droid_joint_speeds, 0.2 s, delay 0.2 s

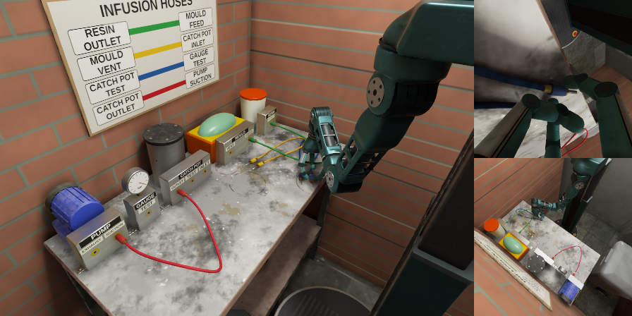R joints 44 13 105 -2 -108 -167, 310 -201 15, -26 43 -86, -46 73 51, 37, tips 0 30 106, 22 13 152, -22 13 152. Torso joints 710. Base. Camera -16 649 705, 53 -63 -57, -77 -64 0

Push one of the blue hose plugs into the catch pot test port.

[0.00, 0.01, -0.02, 0.00, 0.00, 0.00, 0.75, 0.000, 0.000, 0.000, 0.000, 0.000, 0.000, 0.000, 0.000, 0.000, 0.000, 0.000, 0.000, 0.00]
